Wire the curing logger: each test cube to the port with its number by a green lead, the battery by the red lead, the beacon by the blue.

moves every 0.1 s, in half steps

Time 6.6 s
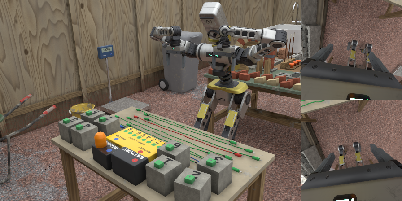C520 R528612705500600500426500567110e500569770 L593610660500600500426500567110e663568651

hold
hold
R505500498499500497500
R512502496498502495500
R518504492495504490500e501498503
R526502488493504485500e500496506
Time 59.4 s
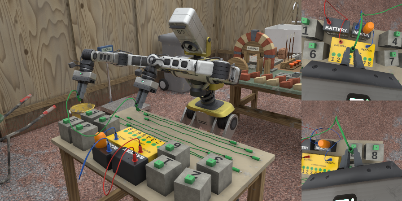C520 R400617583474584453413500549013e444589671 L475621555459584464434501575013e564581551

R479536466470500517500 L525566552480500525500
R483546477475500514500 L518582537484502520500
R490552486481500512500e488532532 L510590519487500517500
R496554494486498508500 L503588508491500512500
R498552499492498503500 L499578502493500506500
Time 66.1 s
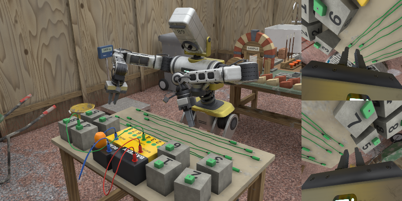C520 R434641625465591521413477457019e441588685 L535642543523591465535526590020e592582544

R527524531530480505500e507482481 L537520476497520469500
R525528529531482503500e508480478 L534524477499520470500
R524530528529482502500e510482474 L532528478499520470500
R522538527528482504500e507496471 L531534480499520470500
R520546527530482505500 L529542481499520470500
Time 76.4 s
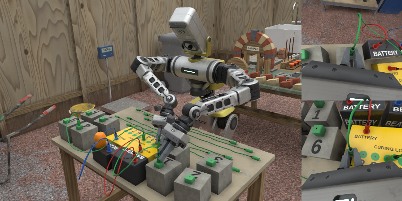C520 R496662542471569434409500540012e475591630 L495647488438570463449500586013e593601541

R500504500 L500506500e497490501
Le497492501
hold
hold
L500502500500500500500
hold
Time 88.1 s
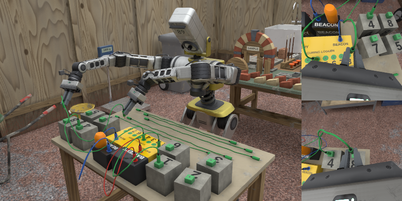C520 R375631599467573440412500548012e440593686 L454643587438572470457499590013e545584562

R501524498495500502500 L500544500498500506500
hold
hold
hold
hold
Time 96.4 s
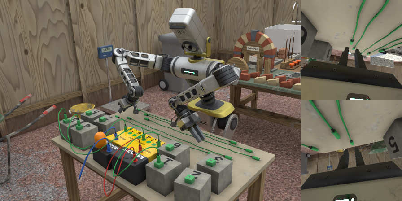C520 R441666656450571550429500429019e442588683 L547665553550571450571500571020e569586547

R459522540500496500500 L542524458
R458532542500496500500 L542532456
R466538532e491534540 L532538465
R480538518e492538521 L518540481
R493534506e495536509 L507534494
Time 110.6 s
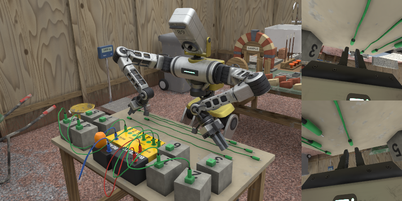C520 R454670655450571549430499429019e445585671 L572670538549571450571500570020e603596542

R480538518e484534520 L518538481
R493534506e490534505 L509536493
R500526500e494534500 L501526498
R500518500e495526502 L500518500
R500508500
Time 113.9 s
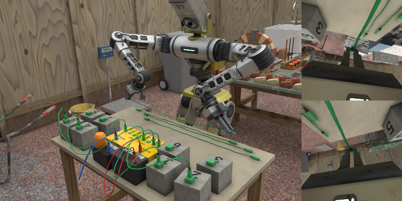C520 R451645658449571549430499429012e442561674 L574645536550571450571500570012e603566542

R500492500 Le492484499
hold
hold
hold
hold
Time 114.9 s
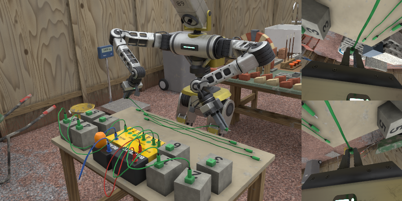C520 R450642651458578546419492441012e442558676 L568642535547578458559508580012e604564542

R477472464475526497500 L467472479503474525500
R472460460475528497500 L464460476503474525500
R469450458475528499500 L460452470503474525500
R466444455475528499500 L458446465503474525500
R462442454475526497500e504476517 L454440463502474524500
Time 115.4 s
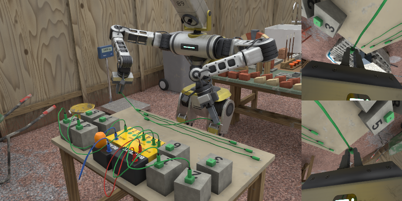C520 R441629638472590534406482471012e441554685 L557629526534590473531517593012e608560543

R461442451475526497500 L451442460502474524500
R458446448475528499500 L450448457503476525500
R454456446475528499500 L447456454503476525500e477482500
R451464443475526497500 L444464451502474524500
R448474440477526498500 L441472448502474524500
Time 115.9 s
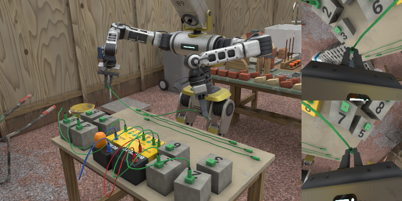C520 R428616624482597518402482500012e442551685 L542616514518597482503518598012e602556543

R448482435477526500500 L438480444503474525500
R446488433475528499500e503508465 L435488441503474525500
R448494429475528499500e506508457 L432496442502474524500
R459502422475526499500e508512452 L431500450502474524500
R474506415475526499500 L432504459502474524500
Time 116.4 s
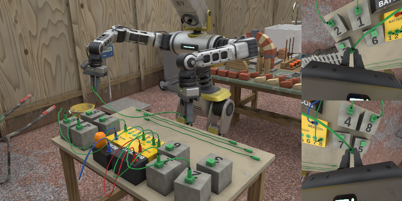C520 R416614604486599500405487530012e443553674 L524614499499599487475512596012e588558542

R503510407475526497500 L435510475502476524500
R530514402477524498500 L439516492502478522500
R552518408483518500500 L449518511502480518500
R565520418485514501500e521504450 L459518523501484515500e496502499
R577520426485512501500e520498458 L466520532499488513500
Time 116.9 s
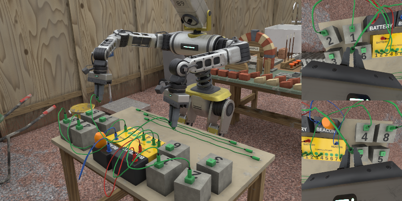C520 R427619579486598485413495549012e448557659 L509619500484598487456505590012e581561543

R582520435487512501500 L474518535499490515500
R587524445484510503500 L480520537497492518500
R590524455478508507500 L483518539494492521500
R588522478474506514500 L493514542488494525500
R583522501470504517500e497476514 L503510542484496530500
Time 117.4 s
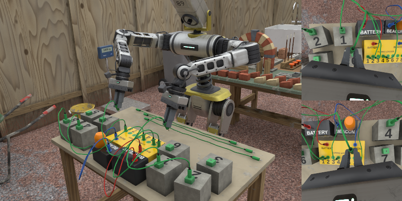C520 R451625568477592467417499556012e451557654 L505624511466592478449502586012e590563541

R573526521470502518500e496476518 L511506538484498532500
R563532530470502518500e495490513 L513508535484500532500
R550550527470500517500 L511518528484500530500
R538568519475500516500 L507528520486500527500
R521576508481500512500 L503538510488502519500
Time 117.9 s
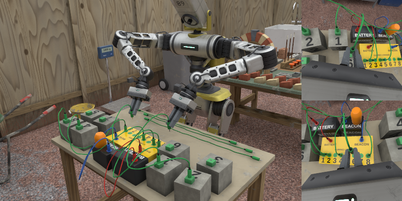C520 R465637574464577447417500556012e450559655 L507627518444576466448500585012e608568542

R506574500486500508500e503562482 L501542503493502512500
R498564499492500505500 L500542500495500507500
R501548498 L501536498
R500528500 L498522499499500502500
hold
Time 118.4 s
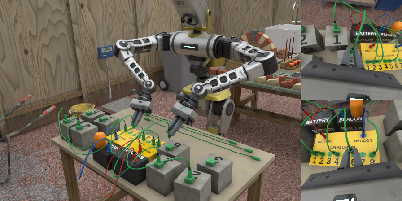C520 R466652574461571442417500556012e450572653 L507637519439571464449500586012e609574543

hold
hold
R500514500499500502500 L502514501
R500528500 L501528503
R502530501 L499528502
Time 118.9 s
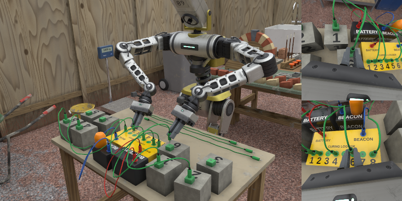C520 R466656574460571442417500556012e451574652 L507641519439571464449500586012e608575543

R502522501e505510493 L500522500
R500516500 L500514500e496500499
R498510499 L500510500
R498506499 L498506499
R497506497e498514506 L499508497
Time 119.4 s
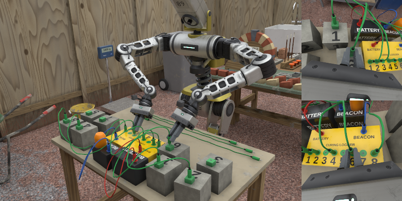C520 R466659574460571441417500556012e451577651 L507644519439570464449500586012e607576542

R498510499e496524509 L500510500
R498516499e500528506 L500516500
R498524499 L500524500501500498500
R499530502503500499500 L502530501501500496500
R499536502 L502536501502500494500
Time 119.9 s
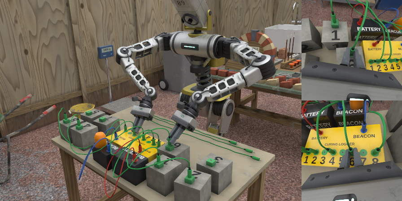C520 R466661574460570441417500556012e451581653 L507647519439570463449501586012e606578542

R499542502506500496500 L502542501
R499536502 L504536501
R499534502 L504534501
R499520502506500496500 L502520501
R500508500 L502506501504500495500
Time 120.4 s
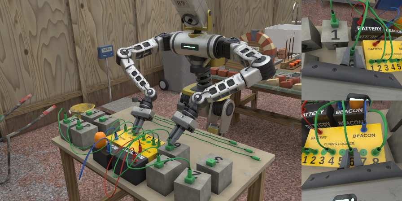C520 R466662574460569440417500556012e451583653 L507647519439570463449500586012e606578542

R498504499 L502504501
hold
hold
R500500500500500500500
hold
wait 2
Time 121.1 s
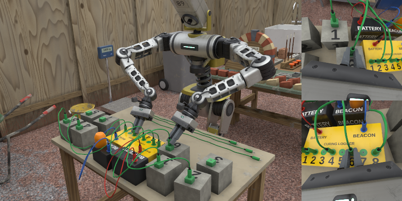C520 R466662574460571441417500556012e451582653 L507647519439570463449500586012e606578542

R500500500500500500510 L502504501501500498510
R500500500500500500508 L502504501501500498508
hold
hold
hold
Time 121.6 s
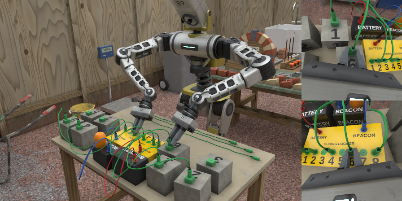C520 R466662574460571441417500556018e451582653 L508648519440571464449500586020e606578542

hold
hold
hold
R505492508502500501495 L507490505501500498495
R518472526504498500500 L524468516501502496500
R527452542508496501505 L542450524498506493505
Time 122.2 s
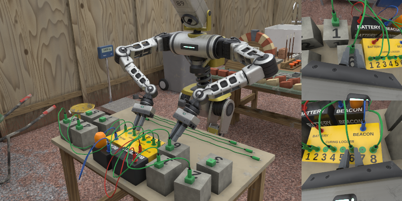C520 R468658578461572442417499555015e450580654 L511643521441572465450501586015e609576543

R532442551516490502500e487438512 L553442529497510484500
R531444553525484503500 L558448528496514477500
R524460550530480505500 L557466524495518473500
R519474546531480503500 L558486517497518469500
R515482544531480503500 L557498513497518469500
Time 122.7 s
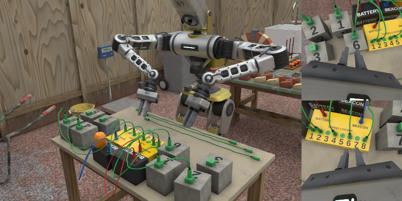C520 R475646591467583455409485539020e448564657 L527633528454583469465515592020e621569546

R513486545531480503500 L558504511497518469500
R513488545531482503500e509458499 L560506512497518469500e519488507
R511490545531482503500 L560510512499518470500
R509492544531482503500 L559512507498518471500
R509496544531480503500 L559514507496518471500
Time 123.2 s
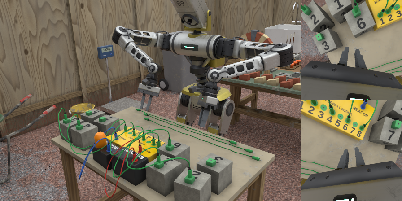C520 R478643604470592475405474515020e449554658 L543636530474593473487524596020e627567549

R510496542531480503500 L557512509497518469500
R509498540531482503500 L555514508497518469500
R507502539531482503500 L554516505496518471500
R505504538529482502500 L554518505496516471500
R506506536529480502500 L551518506497516469500
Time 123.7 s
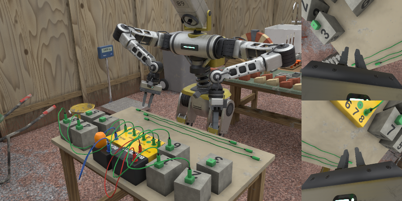C520 R480643615470595497405470489020e452550656 L558640533497596473511528595020e630568551

R506510536531480503500e515496478 L549518506497518469500
R506512536531482503500 L547520505497518469500
R504514534531482503500 L546522502496518471500
R503516531531480503500 L544524504496518471500
R503518531529480502500 L544524504496518471500
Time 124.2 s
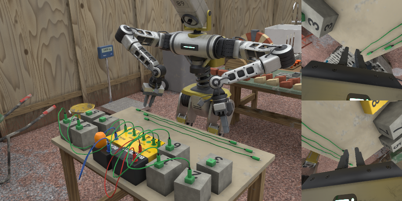C520 R481647624466592519411474463020e455551650 L571646534519593468535524590020e628569550

R503520531529482502500 L544524504497518469500e489516494
R504522529530482505500 L541524505497516469500
R506524530530480505500 L541526505496516471500
R505528532529480502500 L542530507496518471500
R507532533529482502500e514546473 L543534510496518471500e488526498
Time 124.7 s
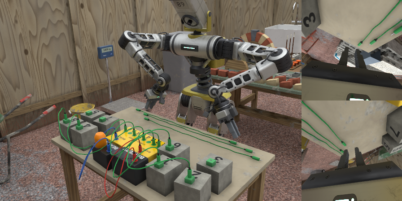C520 R483654633458583537420485442020e460558642 L583653535539583460556513582020e625572548

R511534532529482502500e511564476 L543536512496518471500
R513538533528482504500e506578483 L541540516498516471500
R516540532525484503500e515570484 L537540516497514475500e477530493
R519540529521488501500 L532540518497512480500e488536498
R517534522515490501500 L525532518499508487500
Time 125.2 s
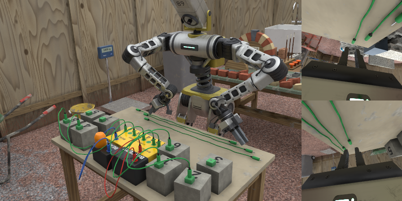C520 R487664641450572548430499429020e464576637 L593664540551572452568501573020e620581546

R508518512 L512516509500504494500
L503504503
R500500500500500500500
L500500500
R491504507e490506509 L508504490
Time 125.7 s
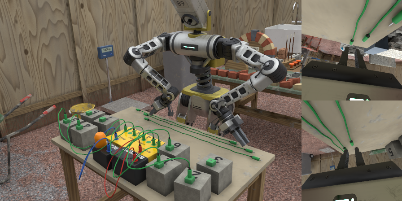C520 R487666643449571549431500428020e466579635 L594665540551571451569500572020e619582546

R471514525e469520531 L528516472
R457524541e456528548 L541528460e539504517
R459532540e459536551 L541536460
R470538529e474540539 L530538471
R484538513e488542527 L515536484e502518505
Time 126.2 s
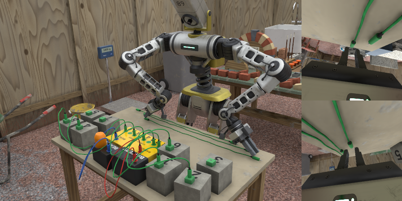C520 R479673651449571549431500428020e457586646 L603673532552571452569500573020e625583549

R496532505e497538518 L504532495
R500522500e503528510 L502526501
R500514500e504512501 L499516502
R500508500
hold
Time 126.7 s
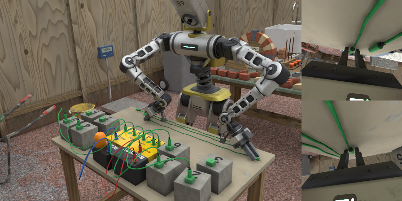C520 R478678652449570549431500428020e457592648 L603678531551571451569500573020e623587549

hold
R501502498500500500480 L500502500500500500480
hold
hold
hold
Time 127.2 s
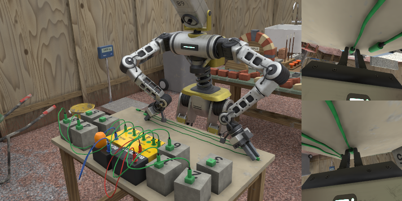C520 R478678652449570549431500428012e457593648 L603678531552570451569500573020e623587549

hold
hold
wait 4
R496472488498500499500 L489474496501498503500
R493442478496502499500 L478444492500496504500
R486422469493508497500 L469422486502492507500
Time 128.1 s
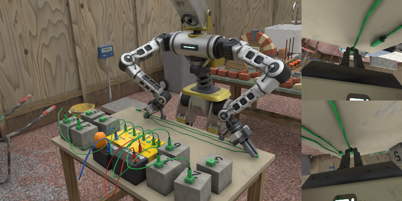C520 R477674650449571549431499428012e455588649 L602674531551571452568500573013e625584549

R479416460488512498500 L462414477500488511500
R470416455485516499500 L453416467501484515500
R465420451484520498500 L448420463502482518500
R462422447482522497500 L447422459501480520500
R460422447479524499500e483440534 L448422457503478520500
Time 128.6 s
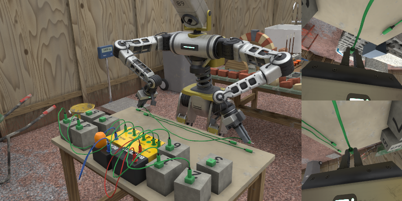C520 R469649636459579545420492441012e448570657 L588650522546579461555509583013e628577550

R458424448477524498500e487442534 L448424457502476522500
R458426448475526497500 L445426458502474524500
R460428448475526497500 L447428459503474525500
R462432449476526495500 L450430457503474525500e475478486
R460436448476526495500 L452436458502474524500e470478489
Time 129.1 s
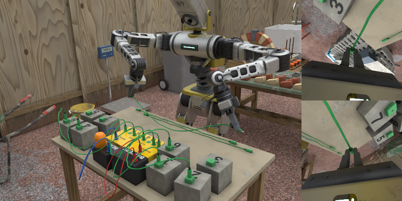C520 R458629622472590534407484466012e445558666 L574629510535590474530516594013e623572547

R458444448475526497500 L450442457502474524500e463482486
R454452446475526497500 L447452454503474525500e462484488
R454460442475526497500 L444460451501474526500
R451468439475528497500 L441468448502474524500
R448476435475528499500 L436476444502474524500
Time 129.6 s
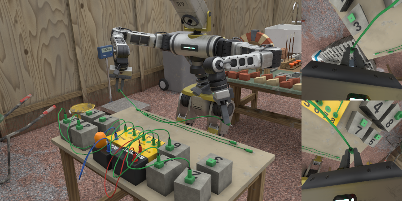C520 R446616606482597518402483495012e445555667 L559616497518597483501517599013e611568543

R442486433475526497500e507500481 L432486442502474524500
R440494432475526497500 L429492445501474526500
R442500438475526497500 L416498462502474524500
R446504445475524497500 L405506485502476522500
R453506461479520499500 L399506513501480520500
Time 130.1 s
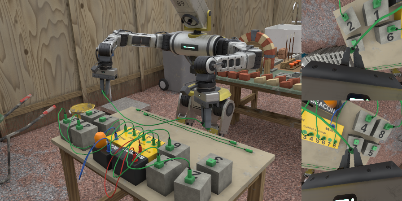C520 R430614589488599499403488523012e447558660 L537614486499599488474512596013e590567541

R464508476483516500500 L401506535500482517500
R473508486487512499500 L406508550499486513500
R477508493490510498500 L410508558500490511500e466502504
R482508497492510499500 L414510564501492509500e468502505
R487510501492508499500 L419508568502492507500e463504507
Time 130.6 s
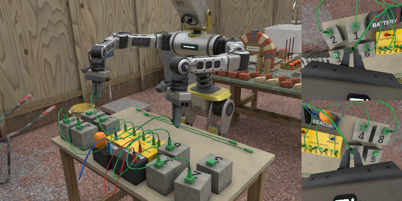C520 R422616585488599489407493536012e447561661 L511617499489599487461508592013e579569542

R490510505494506500500 L420510570502494507500e460504509
R489510507494506500500 L422510571502494507500
R491506507494506500500 L425508574500494506500
R494510511496504500500 L427510575500496504500
R492508510496504500500 L426508577500496504500
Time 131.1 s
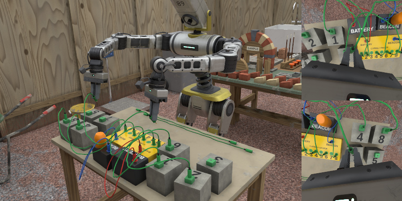C520 R420619587488598484409495541012e444563665 L489619519484598487455505589013e567571545

R494510511494506500500 L428510578500496506500
R495510513494506500500 L430510578499496508500e454504521
R496508511492504499500 L432510579499496508500e452500525
R495508513491504501500 L433510582498496510500e454500525
R497510514490504503500e491500535 L435512582498496512500
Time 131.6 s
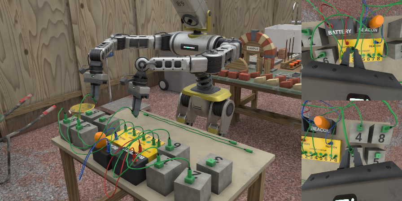C520 R418622590487597478411498546012e442565672 L470622541478597486451502587013e554572552

R499510515488504504500e490498537 L440512584495496513500
R501508515485504507500 L447514589494498515500
R506506519479502509500 L463518593490498520500
R513504522474502512500 L478520592486498525500
R517506523471502515500 L498524585485498529500
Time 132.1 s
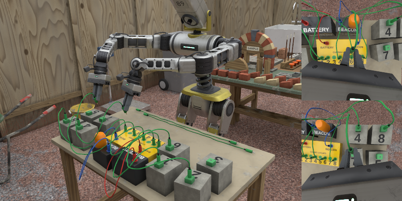C520 R419624595479590462413500549012e439565687 L457627566463590477449501586013e547575557

R519510522470500517500 L512530575484500530500
R517518517470498517500 L514550559484500530500
R513526511473500515500 L509570544486500527500
R507536505481500510500 L503578525488500519500
R502538501489500507500 L500570506493500512500e500544511
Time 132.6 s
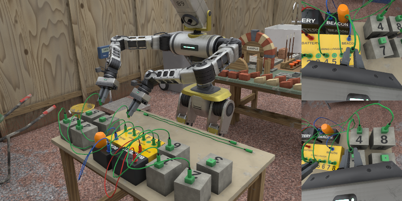C520 R423630599467574441413500549012e439572701 L460642581442574465449500586013e548586557

R501526498494500504500 L501544498495500507500e500522506
hold
hold
hold
hold
hold
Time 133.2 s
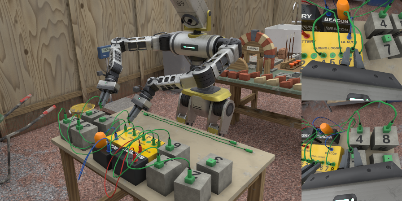C520 R423633599466572440413500549012e439574701 L460647580440571464449500586013e548589558

R498500499 L499500497
R496500499 L497498497
hold
L500500500
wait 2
R501516503 L502520501
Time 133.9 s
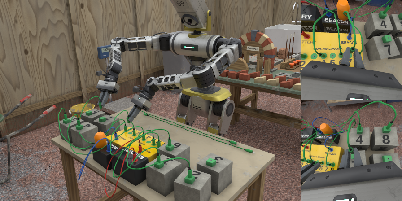C520 R423633598466572440413500549012e439574701 L460647580440571464449500586013e548589558

R500530504497500501500 L503538503
R501524503 L500528504
hold
L500500500
hold
hold
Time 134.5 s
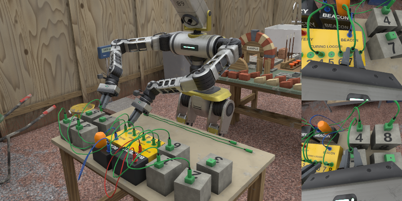C520 R423637599466571439413500549012e439577701 L460652581440571464449500586013e549592559

hold
L502500501
L501502503
hold
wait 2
R500514500e500500496 L500512500
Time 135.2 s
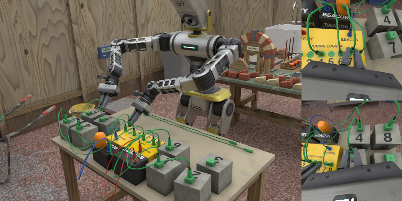C520 R423637599466571439413500549012e439577701 L460653581440571464449500586013e548593559

R500528500e500504496 L500524500
R500528500500498500500 L500528500499500502500
R500522500 L500522500
R499516502 L500516500
R500510500 L500510500
